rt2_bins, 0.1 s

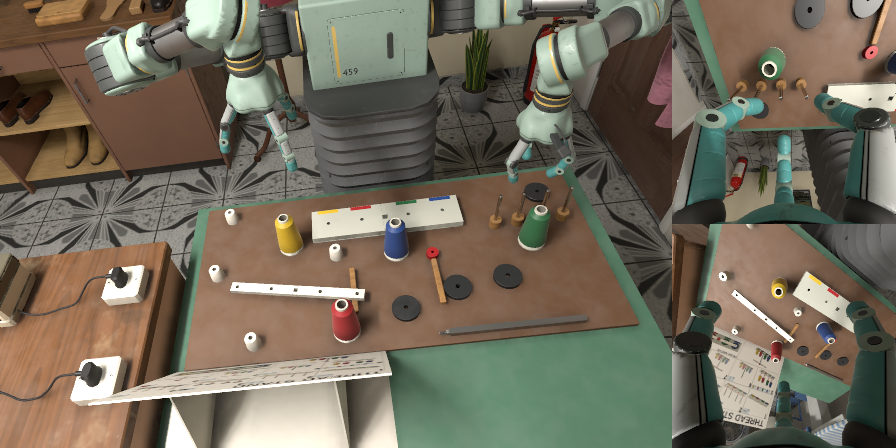R 401 -208 338, 0 0 -100, 0 100 0, 142, tips 0 -82 147, 71 41 147, -71 41 147. L 415 285 201, -1 0 -100, 46 -89 0, 62, tips 0 47 147, 30 -18 147, -30 -17 147. Base. Camera 1073 -63 878, -64 -5 -76, 6 99 -12

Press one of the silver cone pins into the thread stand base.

0 128 128 128 128 128 128 0 128 128 128 128 128 128 128 128 128 126 143 120 128 128 137 185 128 125 128 125 130 128 131 130 128 128 128 128
